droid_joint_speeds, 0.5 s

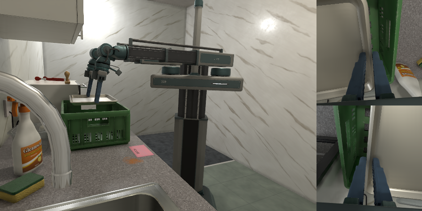R joints 54 56 56 -4 -79 6, 370 -631 210, 6 -20 -98, 86 51 -5, 12. L joints -52 195 198 -5 -78 -6, 583 -486 211, 20 -11 -97, 85 52 12, 12. Torso joints 865. Camera 1477 -93 359, -98 -11 -17, -12 99 3

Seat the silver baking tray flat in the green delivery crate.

[0.02, 0.000, 0.000, 0.03, 0.00, -0.01, 1.00, 0.00, 0.002, 0.002, 0.02, -0.01, 0.01, 1.00, -0.042]
